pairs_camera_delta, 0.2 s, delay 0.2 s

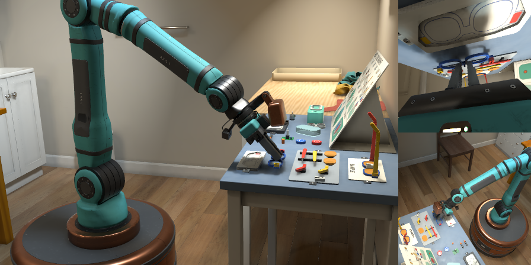R 217 62 1230, 65 76 1, 30 -26 92, 14. Camera 432, -3 -96 -27

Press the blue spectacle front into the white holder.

position x=-62 y=-10 z=+37 rotation rx=+0.1 ry=+0.1 rz=+0.5 grip=-3
